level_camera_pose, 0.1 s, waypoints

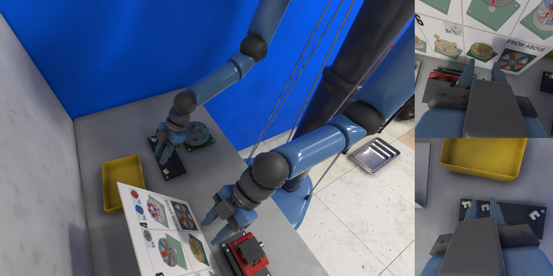R -163 628 446, -43 82 -38, -67 0 74, 27. L 19 555 169, -53 79 -32, -51 1 86, 40. Base. Camera 681, 1 76 65, 100 -1 0
R459657362457582462433500574027 L505639292447579468449501586040 B500500500

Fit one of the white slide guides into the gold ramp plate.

R459662362457582462433500574027
